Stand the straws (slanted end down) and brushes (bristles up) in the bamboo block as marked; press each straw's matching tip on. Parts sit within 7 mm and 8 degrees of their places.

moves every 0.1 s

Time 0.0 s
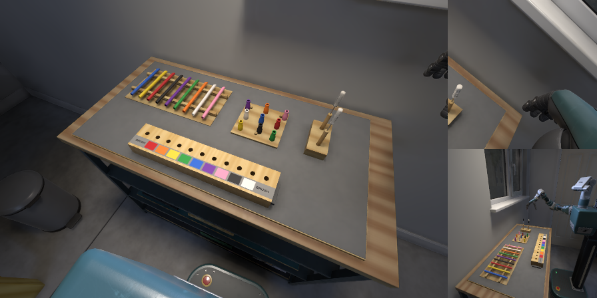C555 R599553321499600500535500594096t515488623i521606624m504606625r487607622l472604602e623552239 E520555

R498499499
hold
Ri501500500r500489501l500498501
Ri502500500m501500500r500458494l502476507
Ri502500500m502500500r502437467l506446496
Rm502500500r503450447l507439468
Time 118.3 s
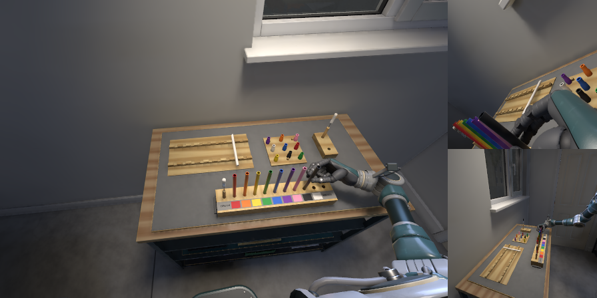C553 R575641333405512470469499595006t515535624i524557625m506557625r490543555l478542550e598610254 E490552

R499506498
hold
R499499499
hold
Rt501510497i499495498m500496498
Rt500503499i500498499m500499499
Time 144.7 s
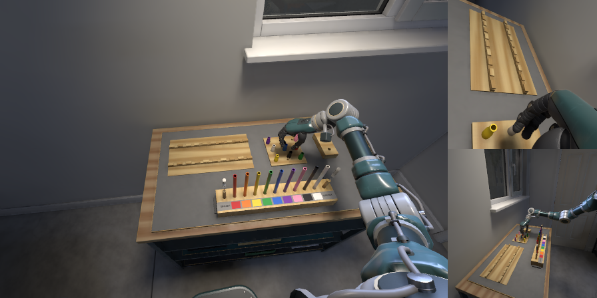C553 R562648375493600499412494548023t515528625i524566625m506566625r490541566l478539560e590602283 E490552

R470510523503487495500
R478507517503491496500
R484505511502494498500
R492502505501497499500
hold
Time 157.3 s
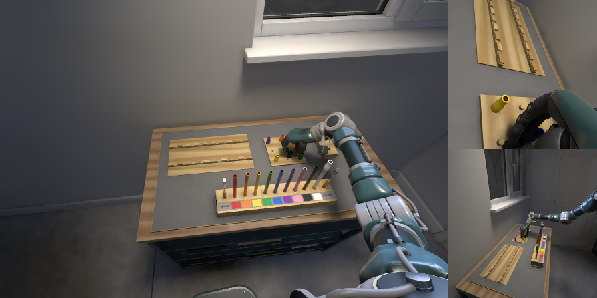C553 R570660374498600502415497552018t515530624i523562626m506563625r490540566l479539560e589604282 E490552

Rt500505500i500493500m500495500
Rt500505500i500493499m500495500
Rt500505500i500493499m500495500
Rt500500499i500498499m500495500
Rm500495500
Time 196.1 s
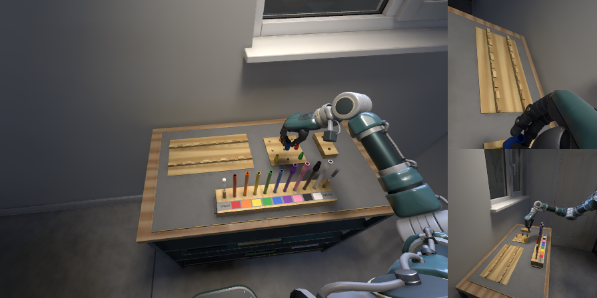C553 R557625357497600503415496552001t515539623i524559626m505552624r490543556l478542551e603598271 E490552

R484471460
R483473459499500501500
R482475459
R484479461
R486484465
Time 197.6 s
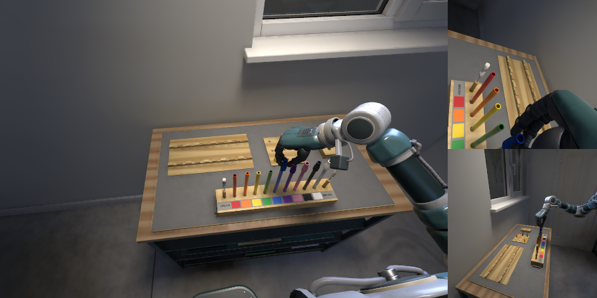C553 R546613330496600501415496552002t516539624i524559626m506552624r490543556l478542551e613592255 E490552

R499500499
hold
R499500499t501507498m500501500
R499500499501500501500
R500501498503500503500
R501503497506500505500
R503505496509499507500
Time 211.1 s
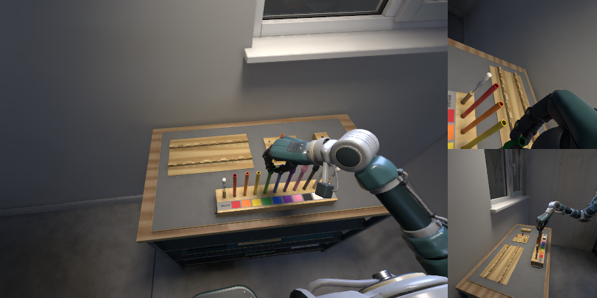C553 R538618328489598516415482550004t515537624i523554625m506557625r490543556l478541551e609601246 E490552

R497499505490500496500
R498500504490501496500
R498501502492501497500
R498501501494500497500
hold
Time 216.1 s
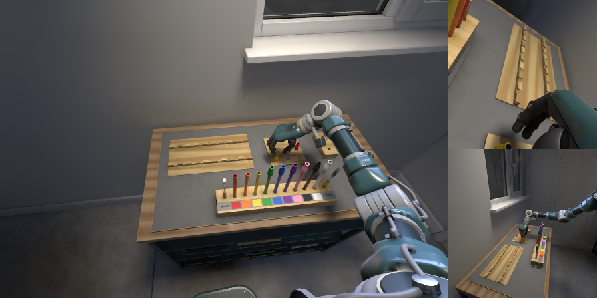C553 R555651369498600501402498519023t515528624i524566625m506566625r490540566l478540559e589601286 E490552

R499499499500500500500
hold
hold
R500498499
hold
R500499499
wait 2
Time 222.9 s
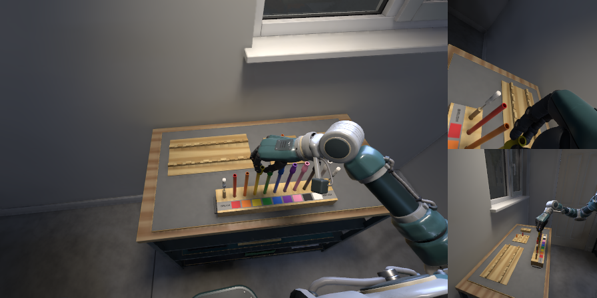C553 R530616326485597517408480535004t514537624i524555626m506558625r490543556l478542551e609599253 E490552

R500505499505500502500
R498504500
R497502501499500499500
R497501502497500498500
R497500503494500496500
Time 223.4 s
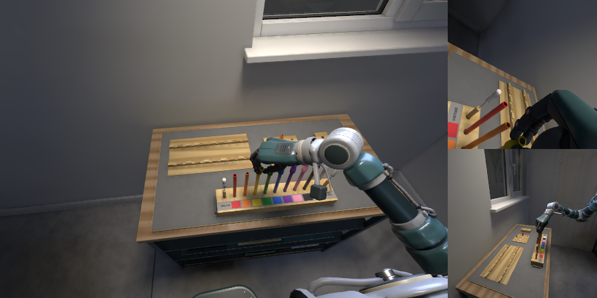C553 R530617327484597520409478534004t514537624i524555626m506558625r490543556l478542551e608601251 E490552

R496499504491500495500
R496499504490500494500
R497500503491500494500
R497501501493500495500
R497501500495500496500
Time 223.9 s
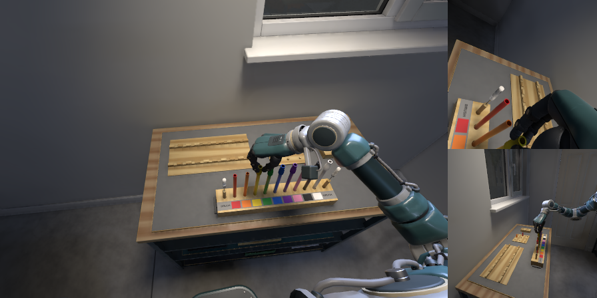C553 R528618328494600504407493536004t514537624i524555626m506558625r490543556l478542551e606599263 E490552

R498500499497500498500
hold
hold
R499502499499500501500
R499504499498500501500
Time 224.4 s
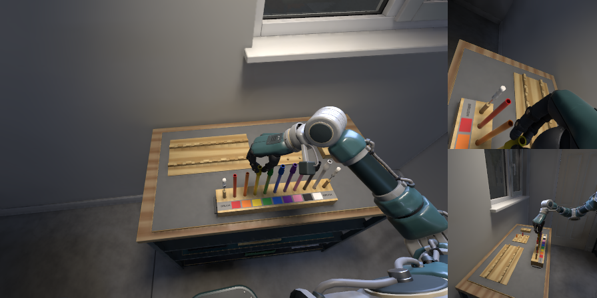C553 R528618328495600500407495536004t514537624i524555626m506558625r490543556l478542551e605599265 E490552

R500506499498500501500
R500507498
R500506498
Rt501509497i499495498m500495497
Rt501510496m500494497
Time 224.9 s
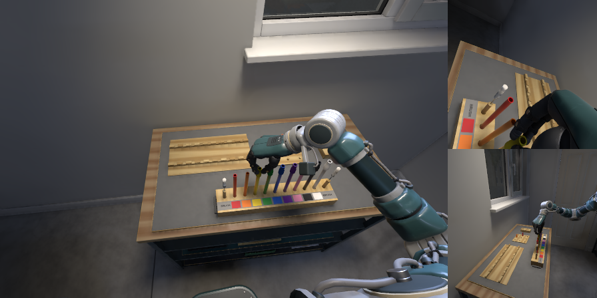C553 R528620328494600499407495536004t514538624i524555625m506558624r490543556l478542551e605599265 E490552

R499503499t501511496
Rt501508498i499496499m500495499
R499502498t500503500i500499500m500498500
Rt500499500i500501500m500501500
R500502498t500499500i500501500m500502500
Rt500498500i500502500m500503500
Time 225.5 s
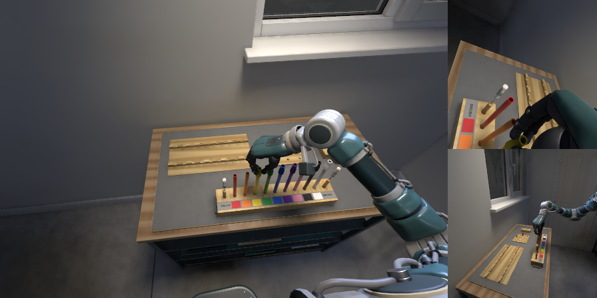C553 R528621328494600498407495536006t514536624i524556625m506559625r490543556l478542551e605599264 E490552

Rt500498500i500503500m500503500
R499499499t500494500i500508500m500506500r500499501l500499501
R497497500t501493500i500509500m500507500r500500503l500500503
R496495500m500504501r500499504l500499504
R497491499m500500501r500498507l501498506
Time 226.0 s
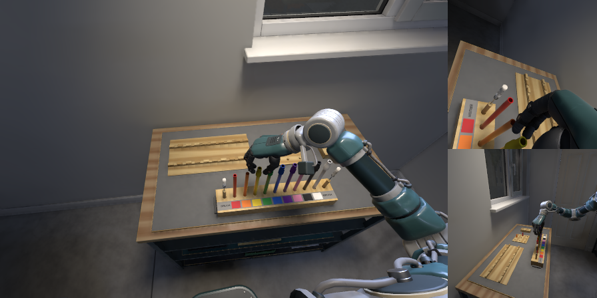C553 R528620328494600498407495536022t515529624i524565625m506567625r490542559l478542554e605599265 E490552

R498486499
R500479501500501500500r500499504l500500502
R503477505500502500500r500500502l500500502
R511487519500505499500r500500502
R518500534500507499500m500501500
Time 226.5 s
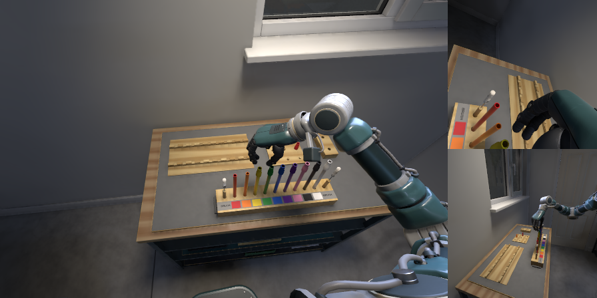C553 R529612330494600498408495538023t515528624i524566625m506565626r490540565l478540558e605596270 E490552

R522510541500509499500
R523515541501509499500
R523518540501509499500
R522520539501509500500
R522522538501509499500
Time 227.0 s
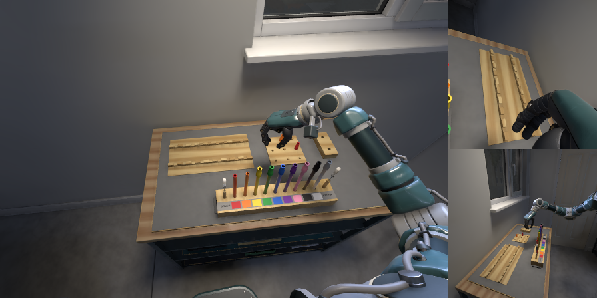C553 R542620354495600499416496554023t515528624i524566625m506566626r490540566l478540559e601597275 E490552

R522522538502509499500
R521523538502509499500
R521525537501509499500
R520526537501509499500
R520527536502508499500
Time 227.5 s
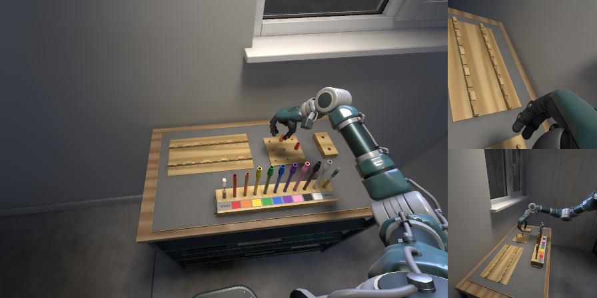C553 R554633375496600500426497567023t515528624i524566625m506566626r490540566l478540559e594599282 E490552

R520528535502508499500
R519528534501508498500
R516525530501507499500
R513521525502506499500
R510516518502504499500
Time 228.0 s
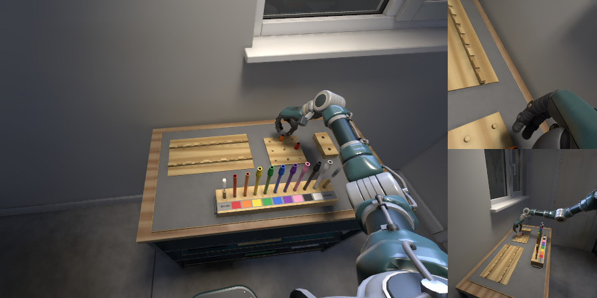C553 R564648393497600501435497576023t515528624i524566625m506566626r490540566l478540559e584598293 E490552

R507510511501503499500
R503504505
hold
hold
hold
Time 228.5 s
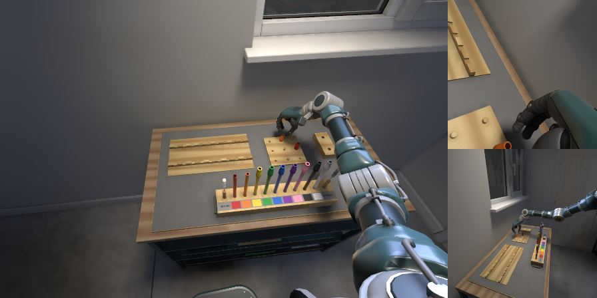C553 R566651396498600502437497578023t515528624i524566625m506566626r490540566l478540559e581596296 E490552

R499506499
R498512499
R498515498
R499514498
R499513498
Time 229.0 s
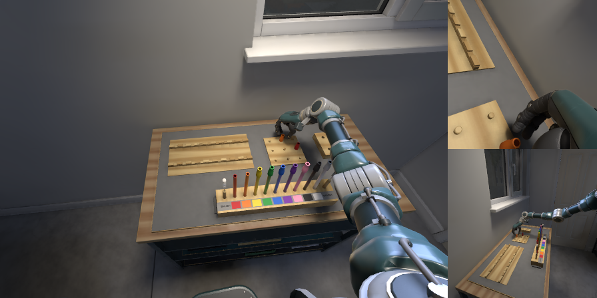C553 R566657396498600502437497578023t515528624i524566625m506566626r490540566l478540559e578597297 E490552

R499509498
R499505498
hold
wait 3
R499498498
hold
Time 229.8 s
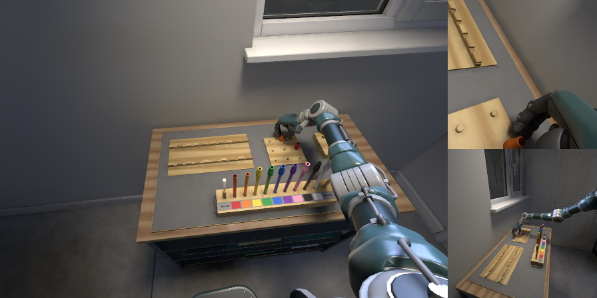C553 R565660396498600502437497578023t515528624i524566625m506566626r490540566l478540559e577598298 E490552

R499498498
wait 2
Rt500503500i499497500m500497500
Rt500505500i499495500m500494500
Rt500505500i500495500
Rt500505500i500494500m500494500
Rt500504500i500495500m500494500
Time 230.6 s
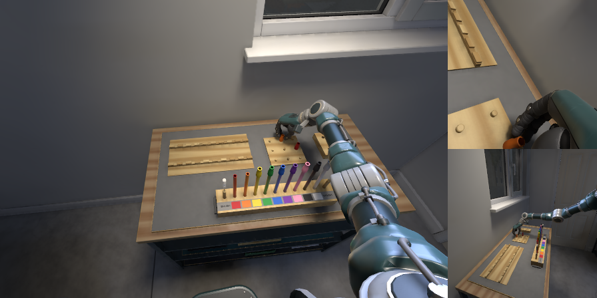C553 R565660396498600502437497578013t515533624i524561626m506561626r490540566l478540559e577598298 E490552

Rt500504500i500494500m500494500
Rt500505500i500494500m500494500
Rt500502499i500498499m500499499
Rt501507498i499497499m500498498r500500499
Rt501512496i499496498m500496497r500500497l501500498
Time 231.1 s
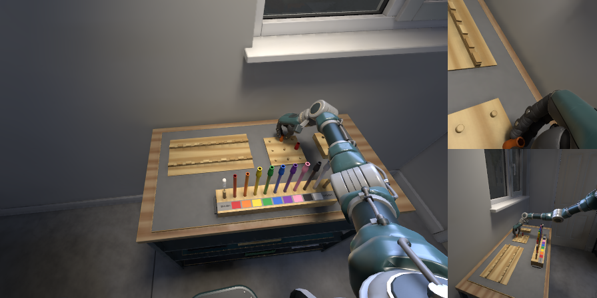C553 R566660396498600502437497578006t515535625i524556626m506556626r490540566l478540559e577598298 E490552

Rt501513495i498494497m500494497
Rt501512496r500500497l501500497
Rt501512496i498492497m500493497r500500497
Rl500500498
Rr500500497l500500498
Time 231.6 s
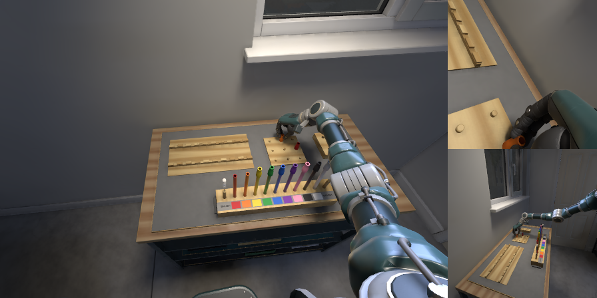C553 R565660396498600502437497578004t515537624i524557625m506555625r490540561l479540556e577598298 E490552

R499497498t501510497i499493498m499494498l500501498
R499487497t501508498i499494498m500495498r500501497l500501498
R498476495l500501498
R491466486500498500500t501509497m500496498r500501498l500501498
R482462475500496500500i499495498l500501498
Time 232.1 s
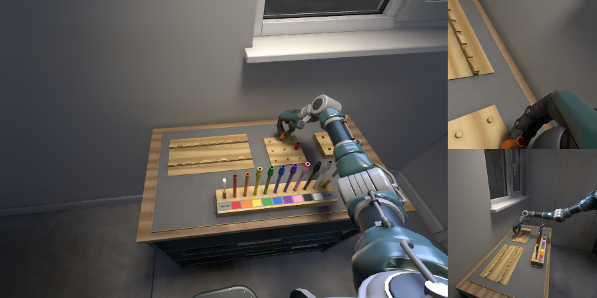C553 R564651394498600502437497577004t515536624i524556625m507555626r490541558l478541552e582598294 E490552

R476462467500495501500
R473465463500495501500t501511496i498494498m500495497r499501499
R471467462499494501500t502512496
R470469462499494501500t502513496i498493498m499494497
R470470462499494501500r500501499
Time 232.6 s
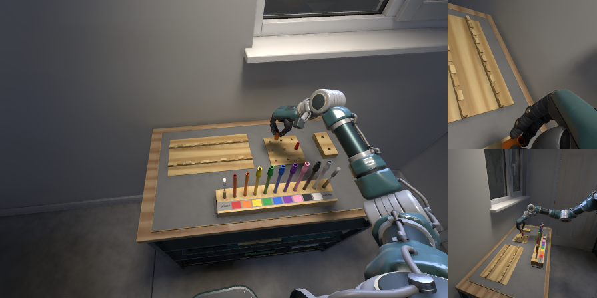C553 R551632376497600502429496571004t515537624i524557626m506555625r490542556l478542551e593600282 E490552

R469471461499493501500
R469473460499493501500t501512496
R470475459499493501500
R470477457499494502500
R470479456499494502500
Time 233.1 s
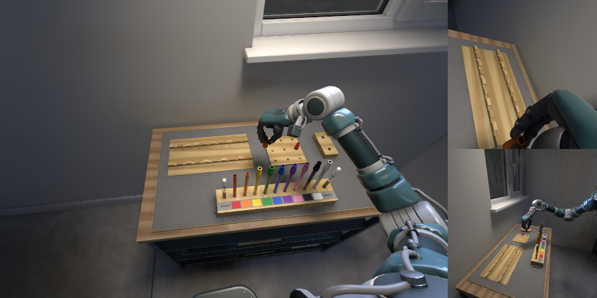C553 R535618354495600501421495562003t515537624i524557626m505554625r490543556l478542551e599600276 E490552

R471482454500494501500
R473484454500494501500
R477488456499494501500
R481492462499495501500
R486499472
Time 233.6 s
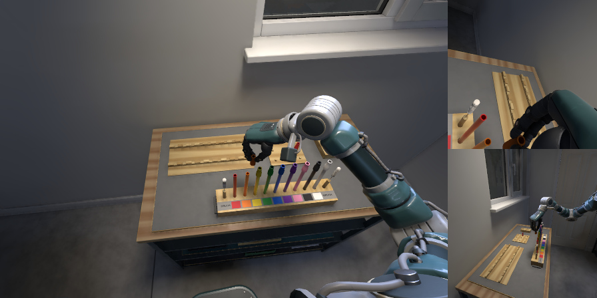C553 R522611331493600501415494553003t515537624i524557626m505554625r490543556l478542551e602600271 E490552

R490504483499498500500
R495504492
Ri498491497m500495498
R499500499
hold
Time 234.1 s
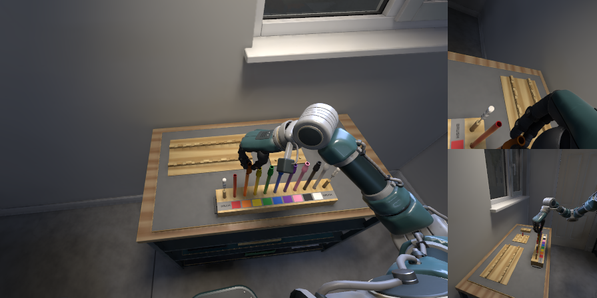C553 R520613327493600500415494552003t515537624i524557626m506554625r490543556l478542551e602601270 E490552

hold
hold
R499500499
hold
R499500499
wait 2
R500502498503500503500
R501504497506500507500
R503505495508500510500
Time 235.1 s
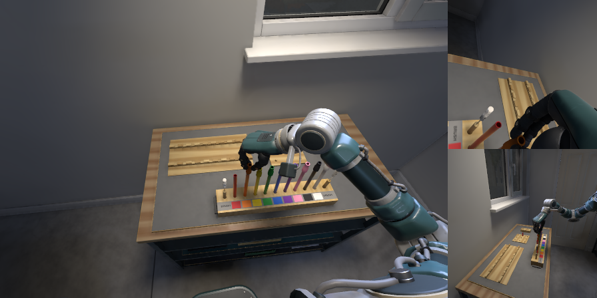C553 R520614327488599504415488551003t515537624i524557626m506554625r490543556l478542551e603601265 E490552

R504505494509500511500e508506462
R504505495508500510500
R502505497507500508500
R500505499
R499505500502500502500t500511496i498491496
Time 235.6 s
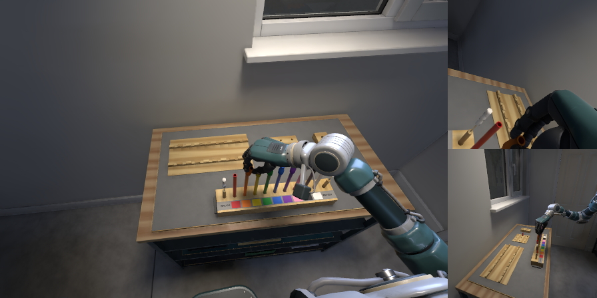C553 R522616326474595516418469549003t515537624i524556626m506554625r490543556l478542551e605604250 E490552

R498503501500500500500
R497501501498500498500
R495499502495500495500
R494499502493500492500
R495499503493500491500
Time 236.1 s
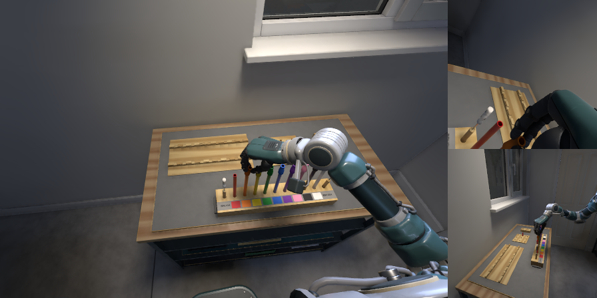C553 R520617327479597510417477550003t514537624i524556625m506554625r490543556l478542551e604604257 E490552

R496500502493500492500
R497501501494501493500
R497501500495500495500
R497500500497500497500
Rt502512496
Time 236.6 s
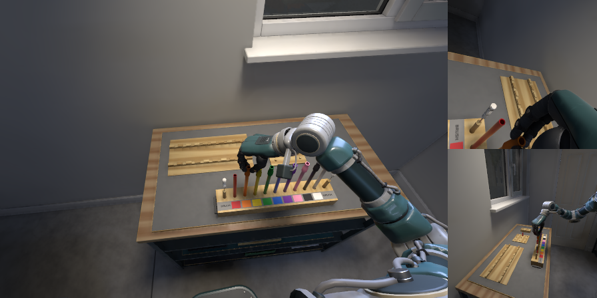C553 R519618328490599501415491552003t514537624i524556625m506554625r490543556l478542551e602603266 E490552

hold
hold
R499502498502500499500
R498504498503500498500
R498507498502500498500
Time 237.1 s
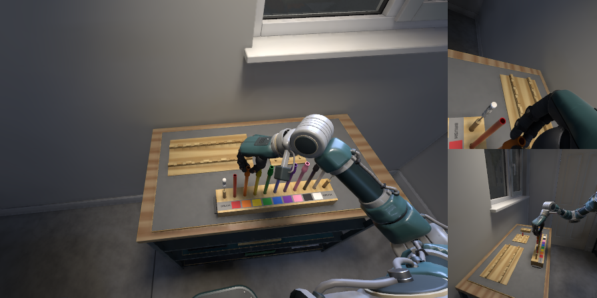C553 R519619328492600502415492552003t514537624i524556625m506554625r490543556l478542551e601603266 E490552

R499509498
R499507498
hold
R499504499500500499500
hold
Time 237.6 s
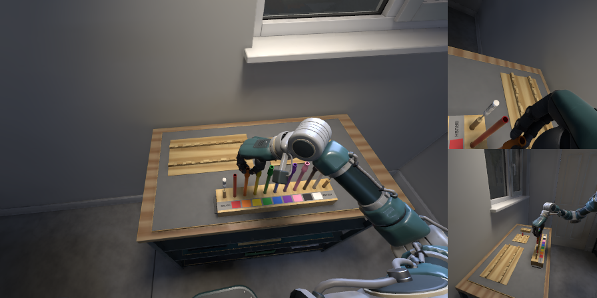C553 R519620328493600503415492552003t514537624i524556625m506554625r490543556l478542551e601603265 E490552

hold
R499503499t502509498i499494498m500497499
Rt501503499i500498499m500499499
R499502499t500499500i500501500m500501500
Rt500499500i500501500
Rt500498500i499502500m500502500
Rt500498500i500502500m500503500
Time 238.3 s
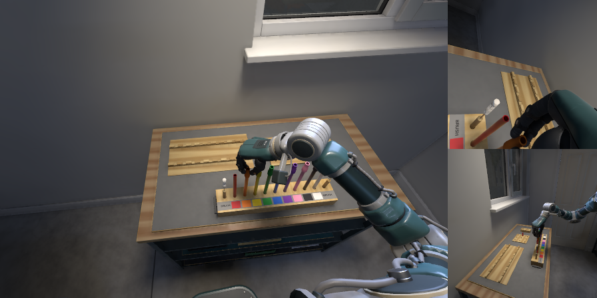C553 R519621328493600503415493552007t514534624i524557625m506555625r490543556l478542551e601604265 E490552

R498498499t500494500i500506500m500508500r500499501l500499501
R497495500t500493500i500508500m500510500r500497503l500500503
R497490500t501496500i500506500r500498506l500499504
R498485500t501498500m501503500r500499504l501497504
R502479502r500500503l501498505
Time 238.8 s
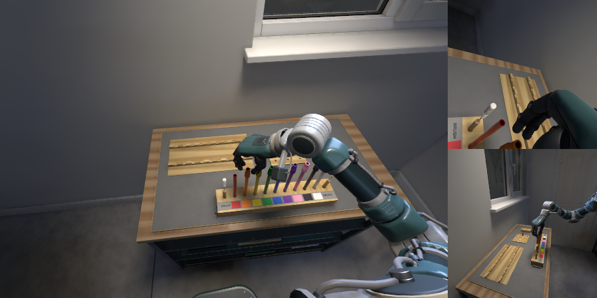C553 R519617328493600503415492552023t515528624i524565625m506566625r490540561l478540555e601603267 E490552

R507476506r500500502
R520487517500501500500r500500502
R531502528500503499500r500500502l500500502
R536512533500503499500r500500502
R536516533500503499500r500500502
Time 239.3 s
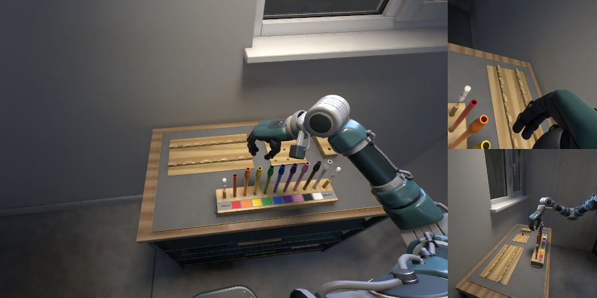C553 R531614339494600503416493554023t515528624i524566625m507565625r490540564l478539559e604598269 E490552

R536518532500503499500r500500502
R535520531500503499500
R535521531500503499500
R534522531500503499500
R534522531500503499500
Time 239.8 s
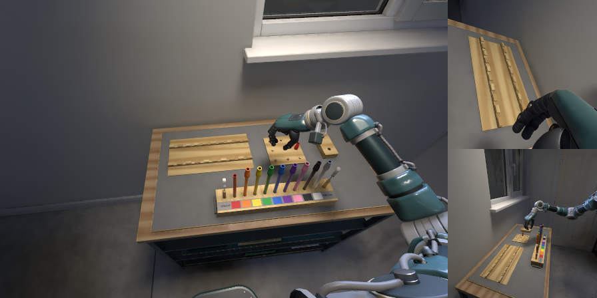C553 R550625357495600503420495559023t515528624i524566625m507565625r490540566l478539560e604597271 E490552

R533524530500503499500
R532525530500503499500
R532526529501503499500
R532527529501503499500
R531528527500503498500
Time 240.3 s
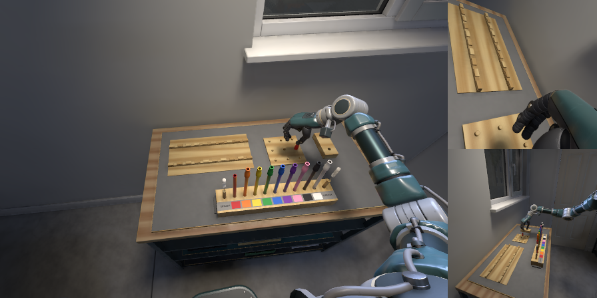C553 R568640374496600502423496563023t515528624i524566625m507565625r490540566l478539560e598598279 E490552

R527525525
R523521521501502499500
R516516515
R511511509500501499500
R505504504
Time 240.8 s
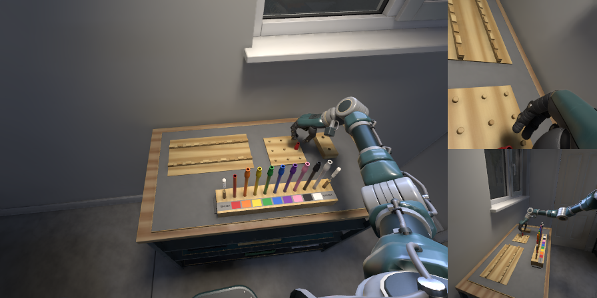C553 R580651384498600501425497566023t515528624i524566625m507565625r490540566l478539560e590596289 E490552

hold
R499499498
hold
hold
hold
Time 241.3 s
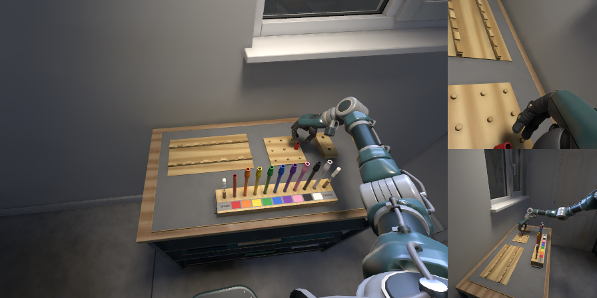C553 R580651385498600502425498566023t515528624i524566625m507565625r490540566l478539560e590596290 E490552

R499505499
R499511498
R499514498
R499514498
R499513498
